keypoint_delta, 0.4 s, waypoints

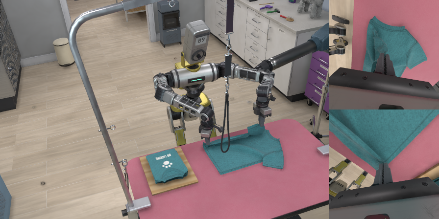R 150 1227 1415, 3 100 8, -33 9 -94, 2. L 462 1174 1486, 3 100 -9, 35 -9 -93, 3. Base. Camera 2189, -4 57 82, 100 8 0

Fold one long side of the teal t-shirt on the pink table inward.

R499522473510496511510498521 L514552452495502521498498513
